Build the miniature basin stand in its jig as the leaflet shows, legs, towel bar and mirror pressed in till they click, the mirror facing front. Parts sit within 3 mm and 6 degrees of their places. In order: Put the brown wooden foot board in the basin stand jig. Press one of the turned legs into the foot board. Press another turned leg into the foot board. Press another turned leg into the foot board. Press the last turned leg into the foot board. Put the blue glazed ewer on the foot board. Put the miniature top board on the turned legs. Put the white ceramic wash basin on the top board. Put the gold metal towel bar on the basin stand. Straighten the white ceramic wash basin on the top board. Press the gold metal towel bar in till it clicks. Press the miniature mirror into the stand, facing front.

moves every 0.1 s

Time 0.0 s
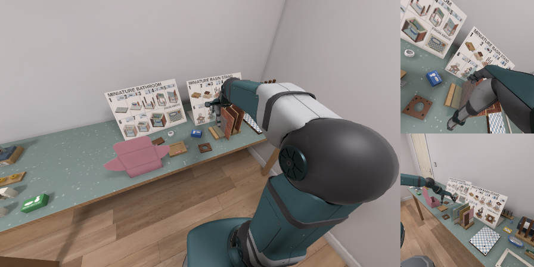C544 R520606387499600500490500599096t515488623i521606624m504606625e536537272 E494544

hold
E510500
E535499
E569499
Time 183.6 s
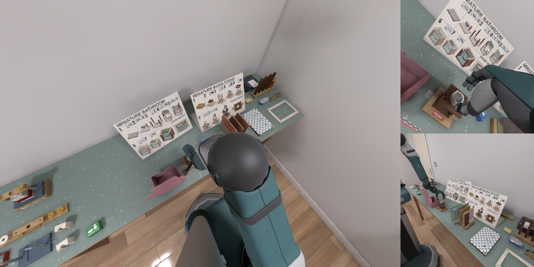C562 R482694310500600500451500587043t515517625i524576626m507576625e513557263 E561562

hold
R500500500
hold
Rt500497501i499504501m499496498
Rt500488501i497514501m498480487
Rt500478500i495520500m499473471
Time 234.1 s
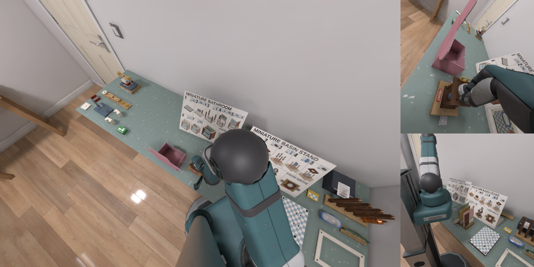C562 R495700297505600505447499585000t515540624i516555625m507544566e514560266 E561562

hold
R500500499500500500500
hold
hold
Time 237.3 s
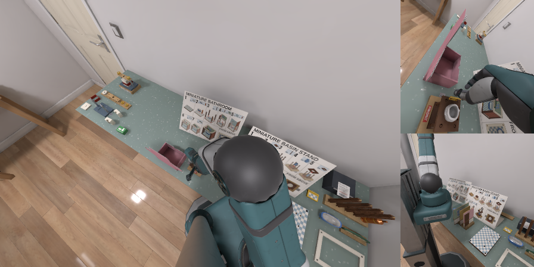C562 R486691305505600503444500583006t543546621i515588627m505547597e515553260 E561562

Rt519551458i507552475m497600512
Rt496543463i509526481m501572484
Rt492524478
Rt495508493i502499501m502506495
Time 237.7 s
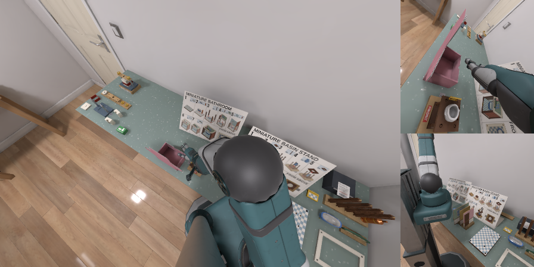C562 R486690305505600503444500583027t561601575i525639602m504646609e515553260 E561562

Rt500493506i494478517m500478513
Rt494479514i491445527m499431514
Rt483465513i493422519m501405480
Rt471458502i498434505m502427454
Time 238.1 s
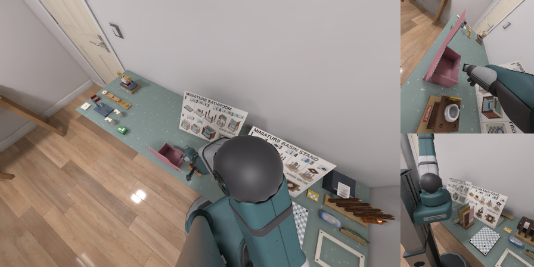C562 R486691305505600503444500583000t552583588i516587628m504575619e515553260 E561562

Rt472464494m503469456
Rt481477493m501494480
Rt490488497i499500500m500499493
Rt496496498i499501500
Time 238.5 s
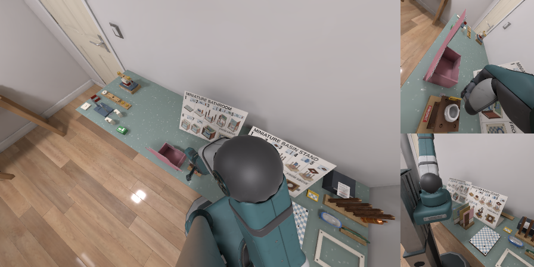C562 R486690305505600503444500583000t524547582i517551625m506544576e515553260 E561562

R500502500t497497498i500497499
R501508499
R501511499t498499499i501497499
R501511499i500499500
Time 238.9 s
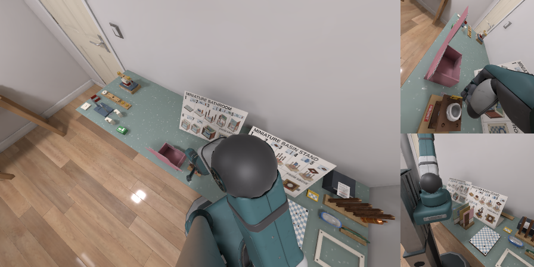C562 R486693305505600503444500583000t521544580i517548624m506543574e514555261 E561562

R501508499i500499500
Ri499500500
Ri500499500
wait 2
Ri500501500
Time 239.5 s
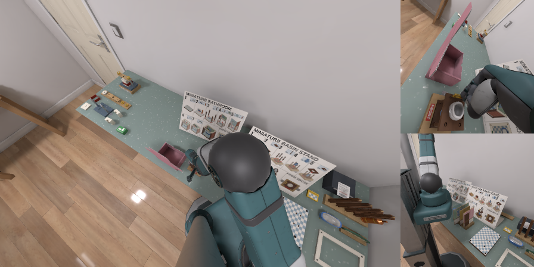C562 R486695305505600503444500583000t521544580i517547624m506543574e513557263 E561562

hold
hold
R500502501
R500505501
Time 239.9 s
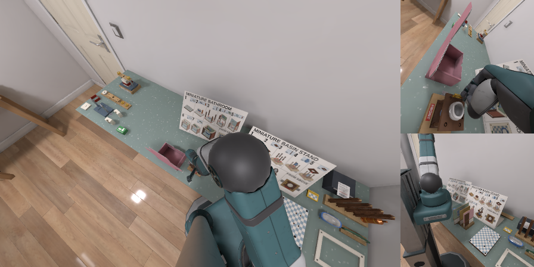C562 R486696305505600503444500583000t521544580i517548624m506543574e513557263 E561562

R501506501
R501505500i499503501
R501505498
hold
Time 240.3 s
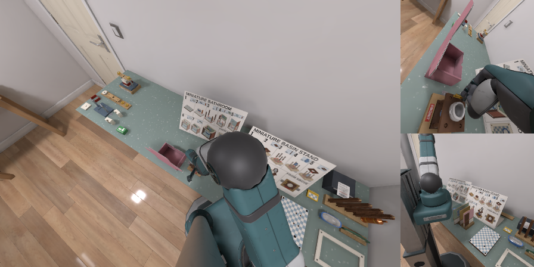C562 R486697305505600504444500583000t521544580i517549625m506543574e513559264 E561562

hold
R501502499
Ri500501500
hold
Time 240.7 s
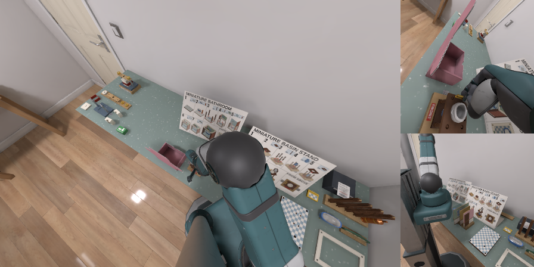C562 R486698305505600503444500583000t521544580i517551625m506543574e513559264 E561562

R500499500i500499500
R500496500i500497499
R500491500i500497499
R501482498
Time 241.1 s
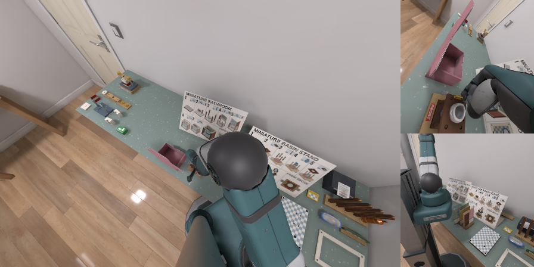C562 R486697305505600503444500583000t521544580i517550625m506543574e513558263 E561562

R502474496i501497499
R502473496
R502478496
R501487498i500498500
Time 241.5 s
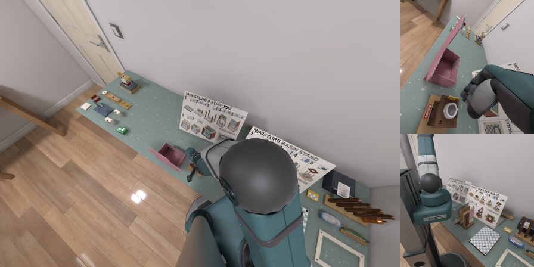C562 R487686303505600503444500583000t521544580i518547624m506543574e517549256 E561562

hold
Ri499500500
Ri499502501
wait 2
Rt500500502i499503501
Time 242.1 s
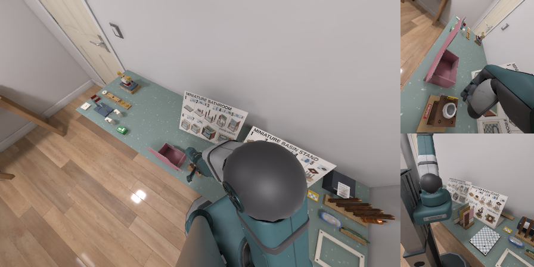C562 R487685303505600503444500583000t521544580i517547624m506543574e518548255 E561562

Rt499498518i498518504
Rt497481538i497538504
Rt496458540i499544501
Rt496449523i500537496
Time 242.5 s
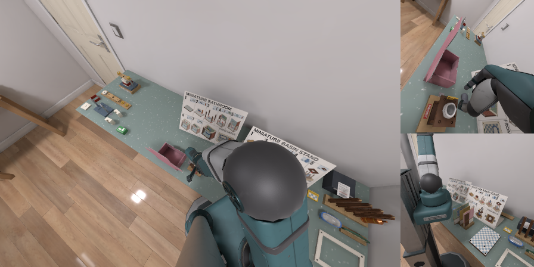C562 R487685303505600503444500583021t518527618i515582629m506543574e518549255 E561562

Rt498464506i501524495
Rt499482499
Rt499493498
hold
